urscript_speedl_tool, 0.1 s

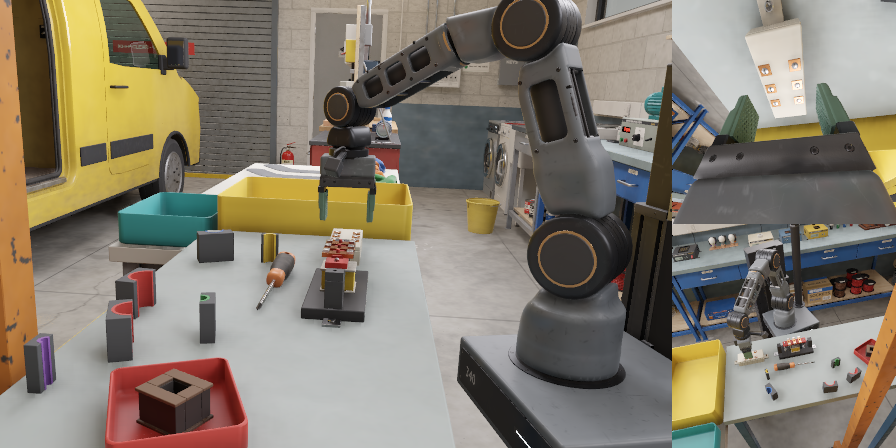R 27 219 1050, 1 100 -1, -100 1 8, 72. Base. Camera 298, 1 22 97, 100 -4 0

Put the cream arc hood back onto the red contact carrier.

speedl(in_tool([0.002, -0.003, 0.005, 0.00, 0.00, 0.00]), a=5)
rq_move(59)
set_base([0.000, 0.000, 0.00])
